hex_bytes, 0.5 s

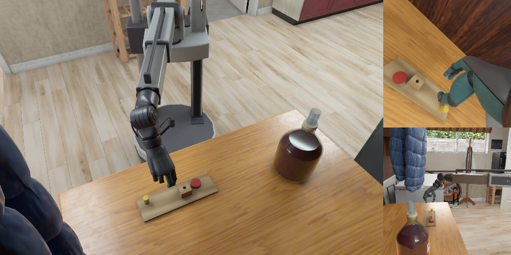R -88 783 530, 1 100 2, 46 1 -89, 43, tips 15 19 122, 23 76 123, 6 76 123, -8 31 78, -18 32 70. Camera 1694, 0 71 70, 100 1 0

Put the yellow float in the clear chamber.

42373EA7D7E77FE8158A8800800800800800800800800800800800800800800800
